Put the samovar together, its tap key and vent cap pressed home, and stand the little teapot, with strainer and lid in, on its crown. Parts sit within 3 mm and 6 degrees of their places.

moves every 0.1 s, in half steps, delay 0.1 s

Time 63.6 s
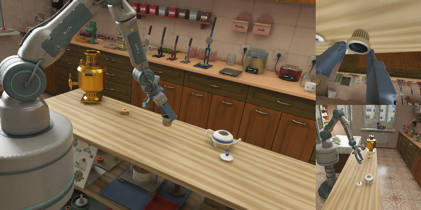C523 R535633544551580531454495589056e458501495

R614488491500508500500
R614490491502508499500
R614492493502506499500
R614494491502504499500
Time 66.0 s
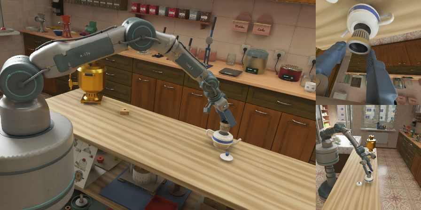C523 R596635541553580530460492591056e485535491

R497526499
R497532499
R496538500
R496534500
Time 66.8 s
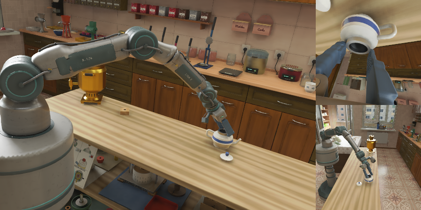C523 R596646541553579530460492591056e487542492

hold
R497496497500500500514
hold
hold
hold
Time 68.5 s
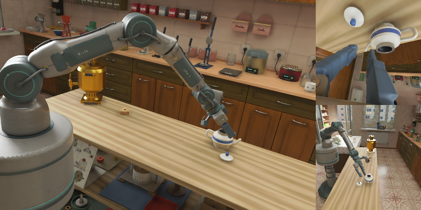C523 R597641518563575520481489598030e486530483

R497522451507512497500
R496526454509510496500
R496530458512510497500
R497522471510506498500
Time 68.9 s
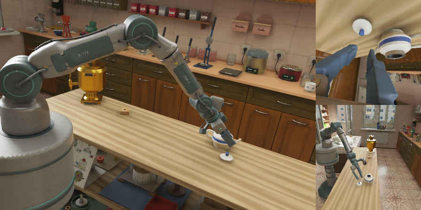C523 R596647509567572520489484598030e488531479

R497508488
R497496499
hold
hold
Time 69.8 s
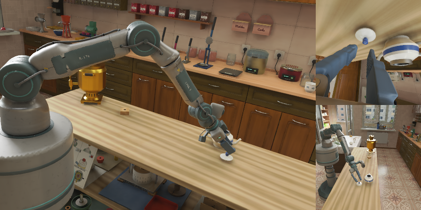C523 R597654508567571520490482598030e490537478

R505530496
R502520495
R500508496
hold
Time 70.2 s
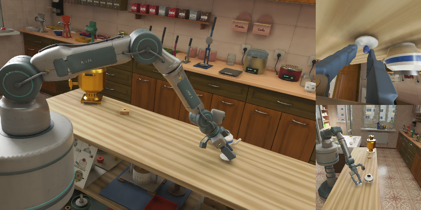C523 R599659507567571520490482598030e492542478

R496498500
R496498500500500500470
hold
hold
hold
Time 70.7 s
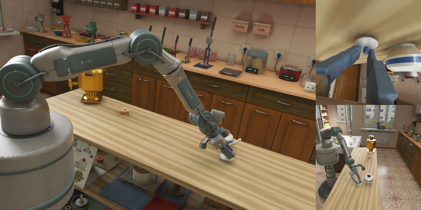C523 R599659507567571520490482598015e492542478

R497494499
R496482500
R497466503
R503440516501502502500
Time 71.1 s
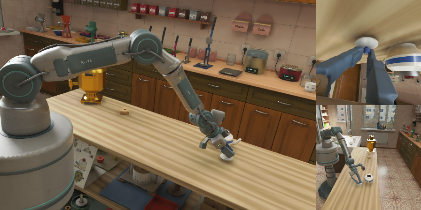C523 R598658507567571520490482598015e491540478

R509422531502504504500
R513412542502506504500
R511416547502510504500
R503428553501512502500
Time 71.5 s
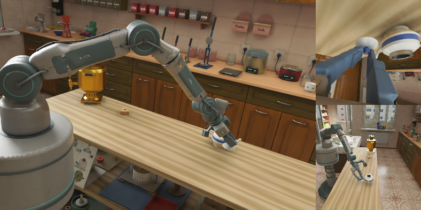C523 R601643513566573519493481598015e488533482

R494442557499514498500
R487460566498516496500
R485480573498518496500
R487498566498516496500
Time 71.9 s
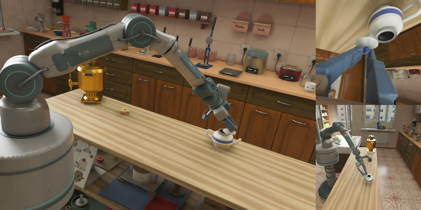C523 R600634528567573511504481598015e483531491

R492510549498512496500
R496506526500508496500
hold
hold
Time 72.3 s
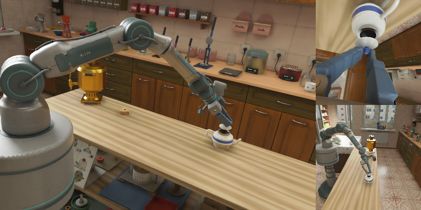C523 R600636535569572506510482598015e483535496

R495496498
hold
R496500500
R496510500503500501500
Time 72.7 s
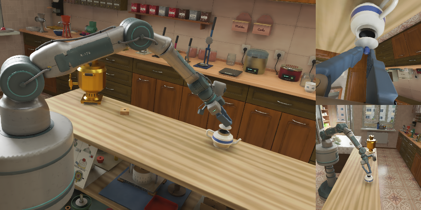C523 R600636535570572506510482598015e483535496

R495520498504500500500
R497522497
R496518500502500499500
R496512500
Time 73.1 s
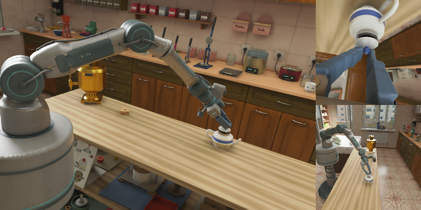C523 R600640535569572508510480597015e484538496

R496508500
hold
hold
R495500498500500500511
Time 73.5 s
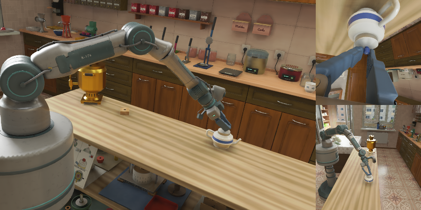C523 R600641535569572508510480597015e484539496

hold
hold
hold
hold
R496496500
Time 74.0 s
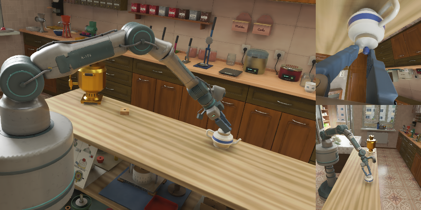C523 R599641535569572508510479597026e484539496

R496490502
R499472503501500497500
R500450500
R486440504497506499500
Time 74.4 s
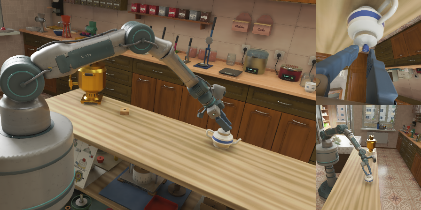C523 R600637536570571508510479597026e483536496

R466444512494514502504
R444470526489522505500
R431502533487528505500
R430530534485530506500
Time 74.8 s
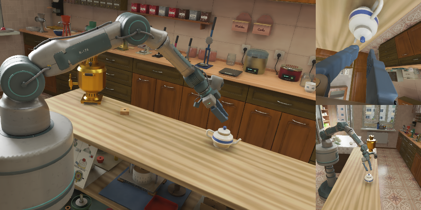C523 R589632541568573492526487596030e478531503

R438546528485532506500
R449550519484532504500
R458552513486530502500
R468544511489526500500
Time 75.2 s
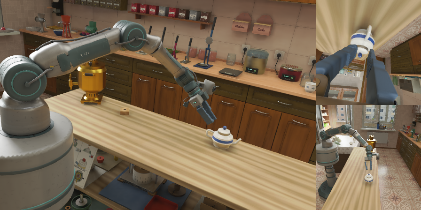C523 R581641545562574473544496590030e475543513

R477534507491520499500
R488518503496512500500
hold
R497496499
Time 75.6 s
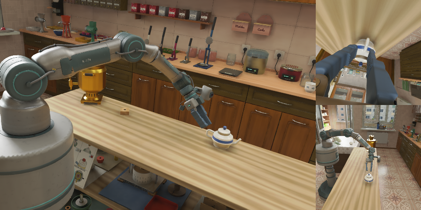C523 R578646546559573464552499585030e475552517

hold
hold
R503516492
R510532487
R515540483
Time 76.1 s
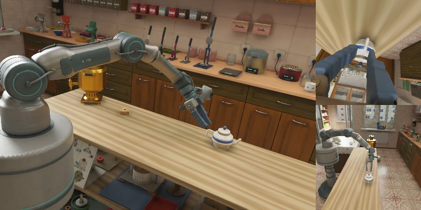C523 R579649545559573464552499585030e476555517

R512532488
R507524486
R504518488
R501508491
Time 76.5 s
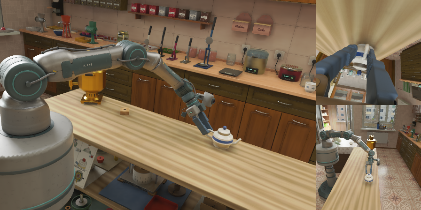C523 R582656543559573464552499585030e478560516

hold
hold
R497496499500500500470
hold
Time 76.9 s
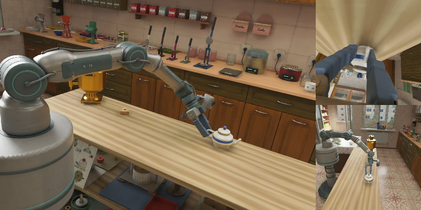C523 R582657542559573465552499585030e478560516

hold
hold
hold
hold
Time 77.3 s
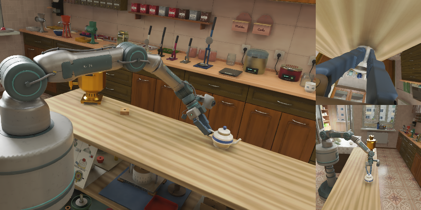C523 R582657542559572464552499585009e478561516

R495492498
R495482498
R494466500
R477442512499492498500
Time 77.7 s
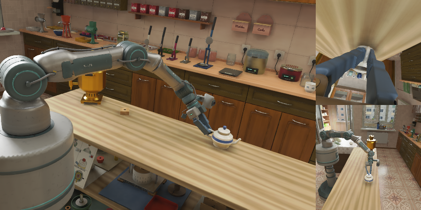C523 R582654543559573465552499585009e478558516

R452426525497480499500
R427418537497472499500
R415424545496468502500
R410430549497466503500
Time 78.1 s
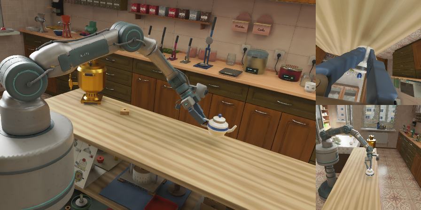C523 R570641549564573475536500593009e470535516

R411432551499464503500
R408432549499464503500
R406436550499464503500
R402440550498464505500
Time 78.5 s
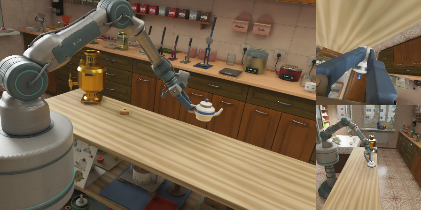C523 R552628560567574491511501599009e457516515

R400444546498464505500
R396448546498464505500
R395452544498464505500
R393456545499462507500
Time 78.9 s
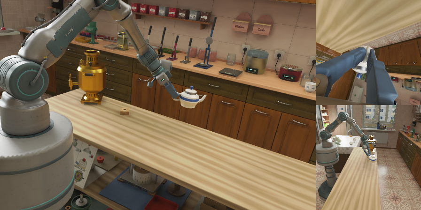C523 R529617571563577509483503598009e445502512

R390458544499462507500
R389458545499462509500
R389458546501462508500
R390458548500460506500
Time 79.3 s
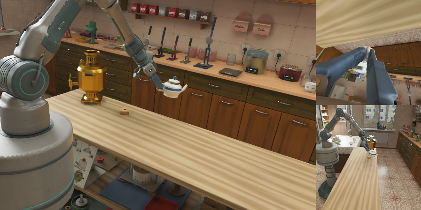C523 R507610580553581525457501590009e434493507

R390460548502460506500
R391458550504460505500
R394454551506462504500
R395450555507462501500
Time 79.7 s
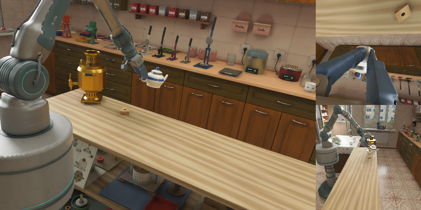C523 R488603589543582538437498577009e424486502

R398448556509462501500
R400444557510462498500
R403438558512464497500
R407436557512464493500
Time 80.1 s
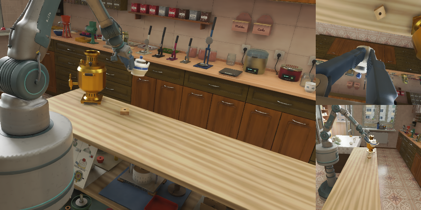C523 R468593600533579552419495559009e416482497

R408436556512464493500
R411438552510466492500
R413440552508468492500
R412448548506468493500
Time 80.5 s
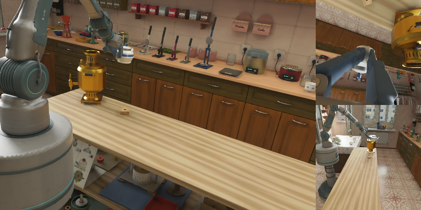C523 R451581610523574563408497538009e410479494

R408456545506468493500
R403462543505466496500
R398468541504466498500
R393476540504464498500
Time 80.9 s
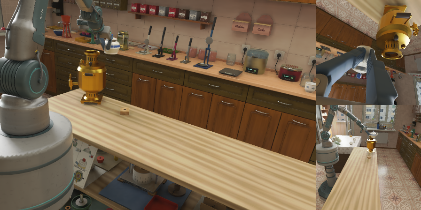C523 R432575619511573568401500516009e406479494

R392486537504464498500
R408496528503470501500
R430502519503478501500
R463502509503488501500
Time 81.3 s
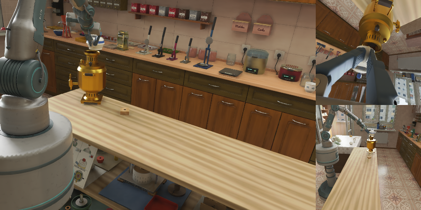C523 R414575625498572569400501496009e404480497

hold
hold
hold
R499494498503500501500
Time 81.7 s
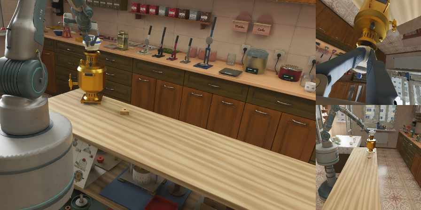C523 R413575625496572569400500494009e403480498

R499494498
hold
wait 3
R503494497
hold
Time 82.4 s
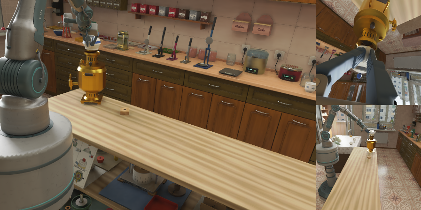C523 R413575625496572569400500494009e403480498

hold
hold
R500506496
R502518495501498502500
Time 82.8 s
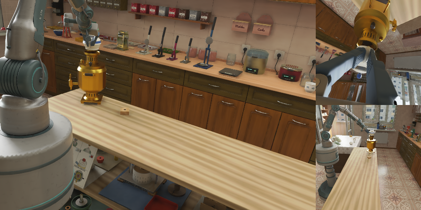C523 R413575625496572569400500494009e404480498

R502522495
R503516497
R501512497502500499500
R501508497
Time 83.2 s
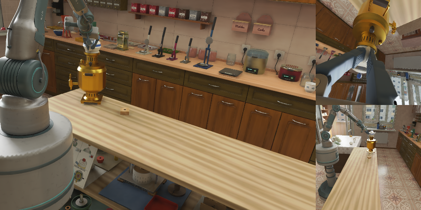C523 R413580625495572569400500493009e404481500

R499502498
hold
hold
R499498498500500500519
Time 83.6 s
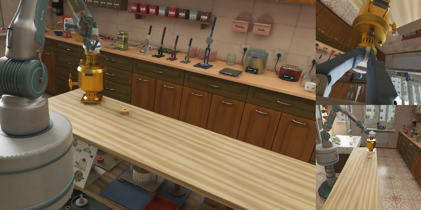C523 R413581625495572569400500493009e404482501

hold
hold
hold
R500494496
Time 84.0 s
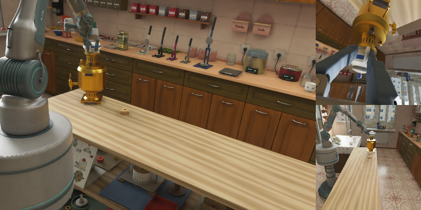C523 R413581625495572569400500493028e404482501

R497490493
R497474484
R501448471
R505430459
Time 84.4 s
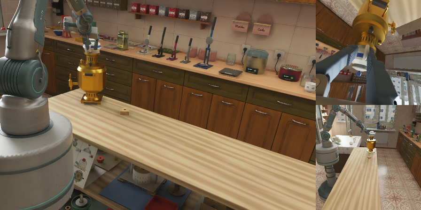C523 R413574622495572569400500493028e404480497

R505428450
R505434446
R506436443
R506446448
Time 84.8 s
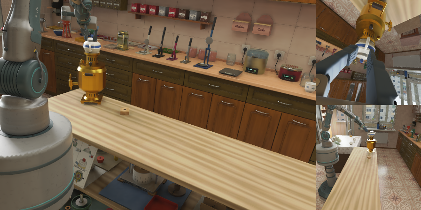C523 R414561611495572569400500493028e402474483

R505458459
R503474475
hold
hold
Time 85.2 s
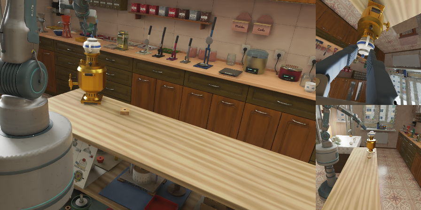C523 R414557607495572569400500493028e401473476

R499498498
hold
hold
hold
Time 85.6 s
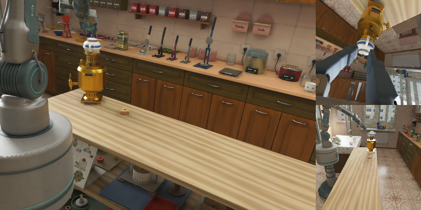C523 R414557607495572569400500493028e401473476

hold
hold
hold
hold
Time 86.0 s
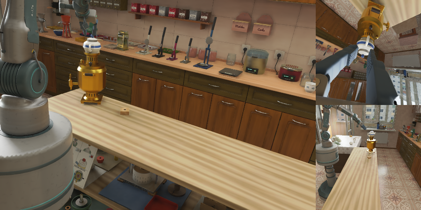C523 R414557607495572569400500493028e401473476

done
